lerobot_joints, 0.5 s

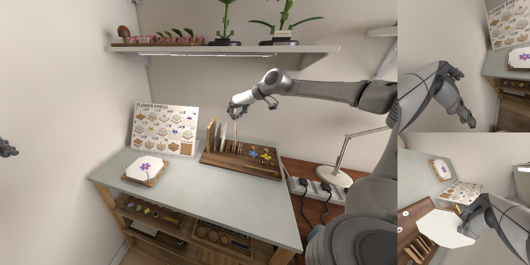R joints 93 102 -98 89 -49 41 106, 628 -495 274, 41 -24 -88, 56 83 4, 2, tips 17 41 134, 26 58 135, 7 59 135, -11 47 60. L joints 96 85 -74 104 -93 72 -137, 602 298 306, 0 0 -100, -100 0 0, 104, tips 9 10 133, 25 -112 135, 6 -113 135, -11 -113 131. Torso joints 685. Base. Head -27 30. Camera 135 -42 558, 77 -39 -51, -45 -89 0
{"right_j1.pos": 93.0, "right_j2.pos": 101.5, "right_j3.pos": -97.5, "right_j4.pos": 89.4, "right_j5.pos": -48.6, "right_j6.pos": 41.2, "right_j7.pos": 106.5, "right_grip.pos": 2, "right_thumb_x.pos": 16.9, "right_thumb_y.pos": 40.8, "right_thumb_z.pos": 134.3, "right_index_x.pos": 25.6, "right_index_y.pos": 58.1, "right_index_z.pos": 135.0, "right_middle_x.pos": 6.8, "right_middle_y.pos": 59.2, "right_middle_z.pos": 134.8, "right_ring_x.pos": -10.7, "right_ring_y.pos": 46.7, "right_ring_z.pos": 60.4, "left_j1.pos": 95.7, "left_j2.pos": 85.1, "left_j3.pos": -73.6, "left_j4.pos": 103.7, "left_j5.pos": -93.3, "left_j6.pos": 71.7, "left_j7.pos": -137.1, "left_grip.pos": 100, "left_thumb_x.pos": 8.8, "left_thumb_y.pos": 9.9, "left_thumb_z.pos": 133.1, "left_index_x.pos": 24.9, "left_index_y.pos": -112.5, "left_index_z.pos": 134.8, "left_middle_x.pos": 6.5, "left_middle_y.pos": -112.6, "left_middle_z.pos": 135.3, "left_ring_x.pos": -11.4, "left_ring_y.pos": -113.3, "left_ring_z.pos": 131.3, "t1.pos": 685.1, "forward.pos": 0.0, "left.pos": 0.0, "turn_left.pos": 0.0, "pan.pos": -26.7, "tilt.pos": 30.2}

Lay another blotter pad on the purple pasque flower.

{"right_j1.pos": 104.2, "right_j2.pos": 103.0, "right_j3.pos": -92.3, "right_j4.pos": 109.8, "right_j5.pos": -75.2, "right_j6.pos": 50.1, "right_j7.pos": 122.6, "right_grip.pos": 0, "right_thumb_x.pos": 16.9, "right_thumb_y.pos": 55.8, "right_thumb_z.pos": 128.9, "right_index_x.pos": 23.8, "right_index_y.pos": 52.7, "right_index_z.pos": 132.6, "right_middle_x.pos": 6.6, "right_middle_y.pos": 55.1, "right_middle_z.pos": 132.8, "right_ring_x.pos": -10.7, "right_ring_y.pos": 46.8, "right_ring_z.pos": 60.4, "left_j1.pos": 95.7, "left_j2.pos": 85.1, "left_j3.pos": -73.7, "left_j4.pos": 103.5, "left_j5.pos": -93.3, "left_j6.pos": 71.6, "left_j7.pos": -137.1, "left_grip.pos": 100, "left_thumb_x.pos": 8.8, "left_thumb_y.pos": 9.9, "left_thumb_z.pos": 133.1, "left_index_x.pos": 24.9, "left_index_y.pos": -112.5, "left_index_z.pos": 134.8, "left_middle_x.pos": 6.5, "left_middle_y.pos": -112.6, "left_middle_z.pos": 135.3, "left_ring_x.pos": -11.4, "left_ring_y.pos": -113.3, "left_ring_z.pos": 131.3, "t1.pos": 684.9, "forward.pos": 0.0, "left.pos": 0.0, "turn_left.pos": 0.0, "pan.pos": -26.7, "tilt.pos": 30.2}
